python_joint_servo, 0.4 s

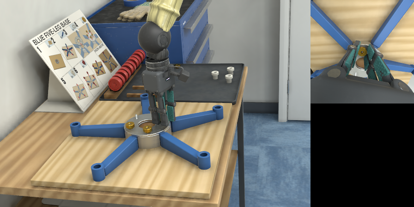R joints 132 4 22 108 -35 -32 70, 690 -65 90, -1 1 -100, 45 89 1, 22. Torso joints 621. Base. Camera 481 1058 657, 18 -89 -42, -98 -15 -10
arm.servo_j([2.306, 0.077, 0.377, 1.892, -0.618, -0.560, 1.218])
arm.gripper.move(0.022)
torso.move(0.621)
base.move(0.000, 0.000, 0.000)

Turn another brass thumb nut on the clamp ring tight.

arm.servo_j([2.361, -0.092, 0.239, 1.893, -0.231, -0.482, 1.865])
arm.gripper.move(0.000)
torso.move(0.622)
base.move(0.000, 0.000, -0.001)
